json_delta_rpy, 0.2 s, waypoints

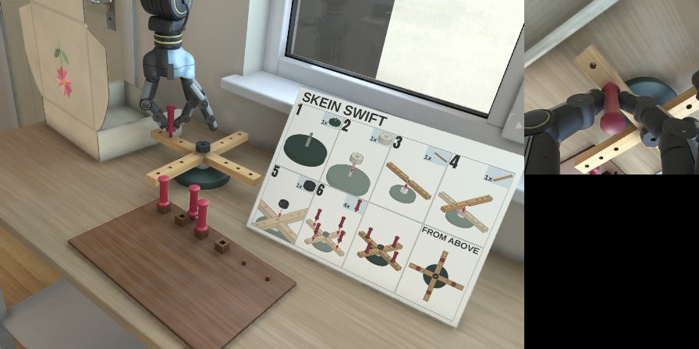R 695 327 106, 3 -2 -100, 94 -34 4, 9, tips 0 -18 175, 30 94 177, 0 14 177, -30 98 176. Camera 295 -597 560, 52 69 -50, 83 -54 11

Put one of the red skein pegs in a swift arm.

{"arm": {"position": {"x": 0.1, "y": 0.2, "z": -5.2}, "grip": 0.00, "thumb": {"thumb_x": 0.0, "thumb_y": 26.4, "thumb_z": -12.6}, "index": {"index_x": 0.0, "index_y": -0.1, "index_z": 0.1}, "middle": {"middle_x": 0.0, "middle_y": -41.1, "middle_z": -25.0}, "ring": {"ring_x": 0.0, "ring_y": -0.4, "ring_z": 0.2}}}
